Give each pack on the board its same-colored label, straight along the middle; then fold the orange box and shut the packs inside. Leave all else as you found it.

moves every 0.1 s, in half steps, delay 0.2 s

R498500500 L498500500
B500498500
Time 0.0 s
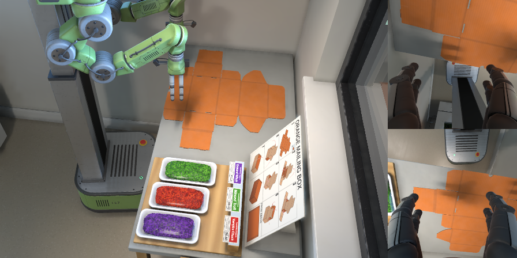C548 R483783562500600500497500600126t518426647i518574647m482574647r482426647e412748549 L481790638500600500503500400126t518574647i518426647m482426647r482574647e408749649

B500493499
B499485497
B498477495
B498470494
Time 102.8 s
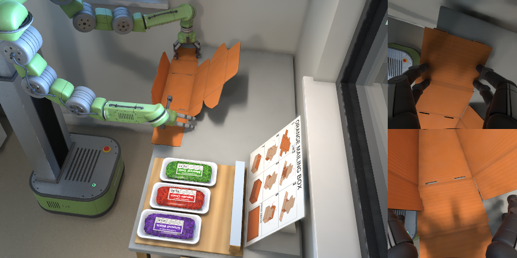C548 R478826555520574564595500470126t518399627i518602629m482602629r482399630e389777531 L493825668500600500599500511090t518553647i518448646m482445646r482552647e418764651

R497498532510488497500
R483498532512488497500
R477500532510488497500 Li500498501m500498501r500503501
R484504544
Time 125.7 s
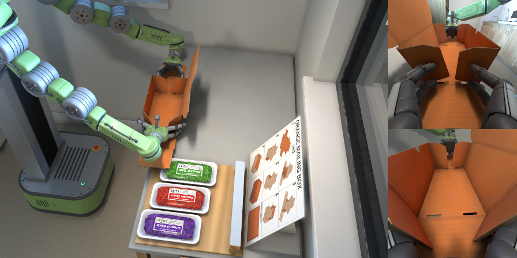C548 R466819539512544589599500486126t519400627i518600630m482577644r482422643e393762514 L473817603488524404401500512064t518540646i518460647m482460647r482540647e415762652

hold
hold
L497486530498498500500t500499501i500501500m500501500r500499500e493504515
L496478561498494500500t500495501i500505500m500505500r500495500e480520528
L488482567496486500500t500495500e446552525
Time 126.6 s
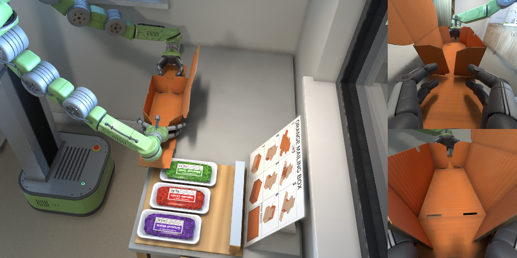C548 R466819539513544589599500486126t519400627i518600630m482577644r482422643e394761513 L472814615500523403400500500053t518534647i518465647m482465647r482535647e399775656

L454506567494444501500t500494500i500506500m500505500r500495500
L447512575492436503500t500494500i500506500m500505500r500495500
L445514577492434501500t500494500i500506500m500505500r500494500
L447520575492434501500t500494500i500506500m500505500r500494500
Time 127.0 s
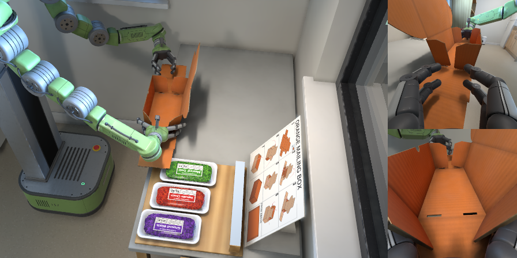C548 R466819539512544589599500486126t519400627i518600630m482577644r482422643e394761513 L465815627531521407405499468039t518527647i518472647m482471647r482529647e373789653

L450528573492438501500t500494500i500506500m500505500r500494500
L461550560487454495500t500494500i500506500m500505500r500494500
L476572542483474486500t500494500i500506500m500505500r500494500
L490592525478492478500t500494500i500506500m500505500r500494500
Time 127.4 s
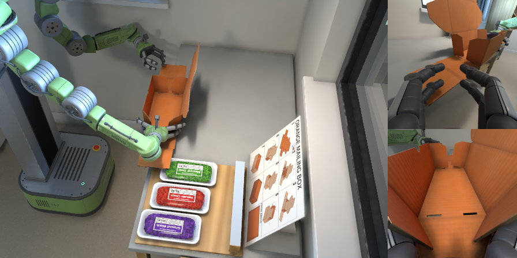C548 R466819539513544589599500486126t519400627i518600630m482577644r482422643e394761513 L456819643568517428428495431025t518519647i518479647m482477647r482522647e351794644

L501596514478502476500t500494500i500506500m500505500r500494500
L520564504484504481500t500494500i500506500m500505500r500494500
L538530495491502491500t500494500i500506500m500505500r500494500
L545508488t500494500i500507500m500505500r500494500
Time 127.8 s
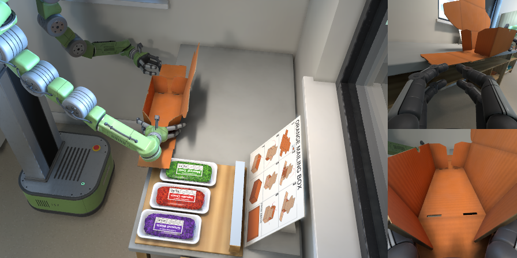C548 R466819539513544589599500486126t519400627i518600630m482577644r482422643e394761513 L455836648572495431431495428010t518512647i518486647m482482647r482515647e363795653

L545500486t500495500i500507500m500505500r500494500
L543488490i500506499m500505500r500494500
L539476492i500504499m500505500r500495500
L524462494m500505500
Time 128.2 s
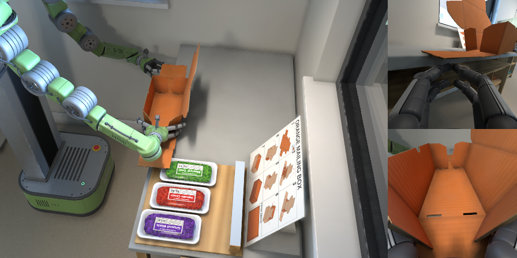C548 R466819539513544589599500486126t519400627i518600630m482577644r482422643e394761513 L464838646571492430430495429000t518506647i518492648m482488647r482508647e372792657

L508446495m500506500
L497436492506498495500t501495497i500508496m500505497r500494497
L495430488513498489500t501492496i500512494m500509495r500489495
L494430480523498484500t500488494i500518491m500514492r500483491
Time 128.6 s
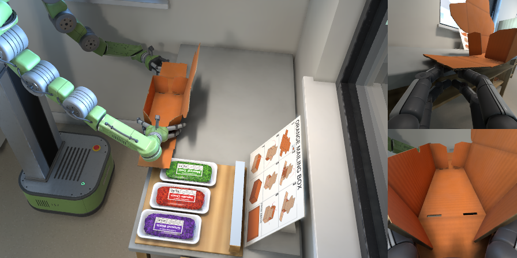C548 R466819539513544589599500486126t519400627i518600630m482577644r482422643e394761513 L469830645571493430430495429000t518506648i518493648m482493648r482506648e367793653

L496432478526500481500t500483491i500526486m500522488r500476486
L497454484519500486500
L497480494
L498496498t500490494i500517491m500514493r500486492
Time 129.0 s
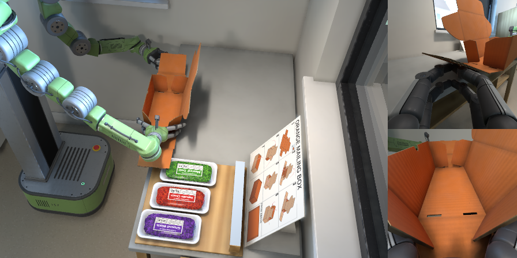C548 R466819539512544589599500486126t519400627i518600630m482577644r482422643e394761513 L468816641571496430431514429000t518504646i518494647m482493646r482503646e360794648

Lt500497498i500506497m500503498r500496498
L498500500500500498500t500498498r500497498
L498498498502500496500i500505497m500502498r500497498
L497486486517506484500t500504500i500499499m500497500r500503500
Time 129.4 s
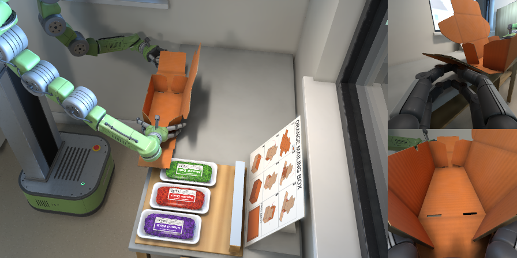C548 R466819539512544589599500486126t519400627i518600630m482577644r482422643e394761513 L468815640571496430431515429000t518505646i518493647m482492646r482504646e360794648

L498470474533512471500t500516501i500485501m500486501r500516501
L497460466543514462500t500525501i500476501m500478501r500526501
L497460464544516460500t500523500i500477500m500480500r500524500
L497464464542520458500t501517499i500486499m500488500r500514500
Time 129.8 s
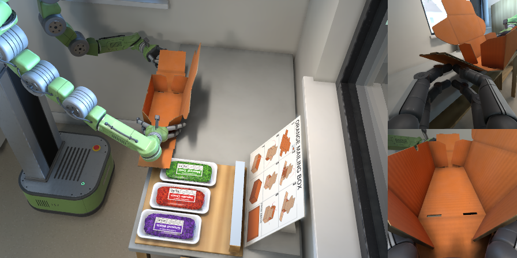C548 R466819539512544589599500486126t519400627i518600630m482577644r482422643e394761513 L468812637567497426432535436012t518514647i518486647m482484646r482513647e360794648

L497470468538524456500t501510499
L497476468532528457500t500503500i500499500
L499478470530532457500t500497501
L499480472530534457500t500495501
